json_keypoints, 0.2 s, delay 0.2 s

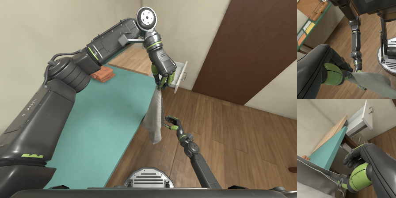R 445 -118 799, 49 86 -15, 87 -49 -1, 33, tips 15 23 124, 21 71 126, 4 71 125, -12 71 121, -27 73 109. L 413 -47 1133, 0 0 -100, 76 65 -1, 0, tips 13 -41 124, 21 -49 125, 4 -51 128, -13 -47 122, -28 -49 109. Base. Head 0 48. Camera 101 -1 1403, 67 0 -74, 0 -100 0
{"right": {"points": [387.0, -221.6, 816.8, 422.5, -105.4, 799.2, 468.4, -131.4, 798.9], "thumb": [14.9, 22.8, 124.4], "index": [20.7, 70.6, 125.7], "middle": [3.7, 70.5, 125.0], "ring": [-12.2, 71.0, 121.3], "little": [-27.3, 73.2, 109.0]}, "left": {"points": [413.2, -47.1, 1253.3, 420.3, -41.0, 1133.2, 405.1, -54.0, 1133.3], "thumb": [12.8, -41.5, 124.4], "index": [20.8, -49.0, 125.2], "middle": [4.0, -50.9, 127.7], "ring": [-12.5, -47.4, 121.9], "little": [-27.9, -49.3, 109.5]}, "base": [0.0, 0.0, 0.000], "head": [0.001, 0.837]}

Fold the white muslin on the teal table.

{"right": {"points": [393.9, -205.7, 816.6, 431.3, -90.0, 799.0, 476.7, -116.7, 798.6], "thumb": [14.8, 22.9, 124.4], "index": [21.3, 71.3, 125.4], "middle": [3.8, 71.4, 125.7], "little": [-27.2, 73.2, 109.0]}, "left": {"points": [413.4, -46.9, 1253.6, 420.5, -40.7, 1133.6, 405.3, -53.7, 1133.7], "thumb": [17.3, -59.6, 117.7], "index": [19.8, -39.5, 121.4], "middle": [4.7, -41.9, 123.0], "ring": [-12.5, -47.7, 122.0], "little": [-27.7, -50.2, 109.4]}, "base": [0.0, -0.1, 0.000]}
